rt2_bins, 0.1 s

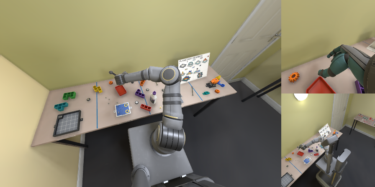R 606 175 135, 48 40 -78, 64 -77 0, 32, tips 13 8 104, 13 70 105, 5 37 62. Base. Camera 11 145 715, 55 -13 -82, -23 -97 0

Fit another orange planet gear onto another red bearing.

0 128 128 128 128 128 128 152 128 128 128 128 128 128 128 128 128 132 137 132
